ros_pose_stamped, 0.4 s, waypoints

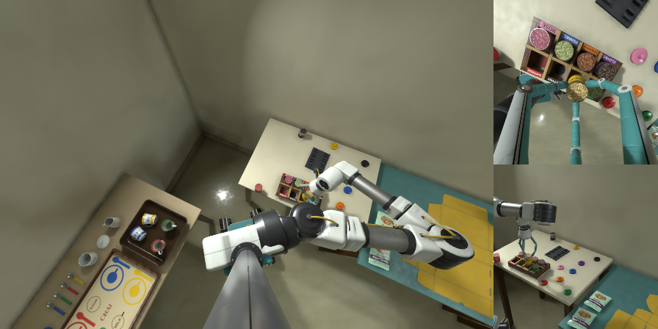R 154 -403 128, 1 0 -100, -66 -76 0, 39, tips 0 -23 199, 23 14 199, -23 14 199. Base. Camera 28 -24 1143, 35 -9 -93, -25 -97 -1
pose: {position: {x: 0.1535, y: -0.4029, z: 0.1285}, orientation: {x: -0.937, y: 0.350, z: -0.003, w: 0.001}}
gripper: {position: 0.0392}
thumb: {thumb_x: 0.0000, thumb_y: -0.0234, thumb_z: 0.1991}
index: {index_x: 0.0233, index_y: 0.0145, index_z: 0.1992}
middle: {middle_x: -0.0233, middle_y: 0.0139, middle_z: 0.1995}
base: {forward: 0.0000, left: 0.0000, turn_left: 0.000}

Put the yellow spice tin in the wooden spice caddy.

pose: {position: {x: 0.1512, y: -0.4036, z: 0.1205}, orientation: {x: -0.937, y: 0.349, z: 0.001, w: 0.000}}
gripper: {position: 0.0251}
thumb: {thumb_x: 0.0000, thumb_y: -0.0116, thumb_z: 0.1961}
index: {index_x: 0.0062, index_y: 0.0052, index_z: 0.1942}
middle: {middle_x: -0.0042, middle_y: 0.0028, middle_z: 0.1935}
base: {forward: 0.0000, left: -0.0002, turn_left: 0.000}
